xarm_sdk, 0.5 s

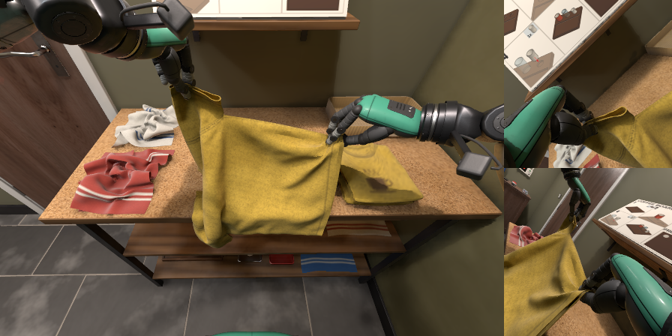R 485 -168 985, 29 48 -82, 44 70 57, 0, tips 14 41 124, 21 50 126, 5 51 126, -12 47 121, -27 49 109. L 538 124 1066, 25 -6 -97, -94 22 -26, 0, tips 16 -38 125, 21 -51 126, 8 -49 127, -12 -47 122, -28 -48 109. Base. Head 0 38. Camera 158 0 1256, 68 0 -74, 0 -100 0
right.set_servo_cartesian([485.4, -167.5, 984.7, 145.6, -0.2, 148.3])
right.set_gripper_position(0)
right.move_thumb(13.9, 40.8, 124.4)
right.move_index(21.4, 50.4, 125.7)
right.move_middle(4.6, 51.0, 126.1)
right.move_ring(-12.5, 47.0, 121.2)
right.move_little(-27.2, 49.3, 109.2)
left.set_servo_cartesian([538.0, 124.1, 1065.8, -165.1, -0.2, -103.4])
left.set_gripper_position(0)
left.move_thumb(16.0, -38.4, 125.4)
left.move_index(20.9, -51.4, 125.9)
left.move_middle(8.1, -49.3, 126.6)
left.move_ring(-12.4, -47.3, 121.7)
left.move_little(-27.6, -48.4, 108.8)
base.move(0.0, 0.0, 0.0)
head.move(0.0, 37.9)

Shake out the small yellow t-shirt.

right.set_servo_cartesian([523.5, -167.5, 948.7, 146.6, 0.0, 146.9])
right.move_thumb(19.5, 75.0, 107.0)
right.move_index(18.8, 29.6, 115.7)
right.move_middle(4.9, 39.9, 120.2)
right.move_ring(-12.4, 47.3, 121.6)
right.move_little(-27.1, 50.1, 109.2)
left.set_servo_cartesian([591.4, 124.7, 1015.0, -164.4, -0.1, -101.2])
left.move_thumb(19.4, -75.2, 106.5)
left.move_index(19.1, -30.5, 116.5)
left.move_middle(4.7, -37.1, 119.9)
left.move_ring(-12.4, -47.5, 121.7)
base.move(0.2, 0.0, 0.0)
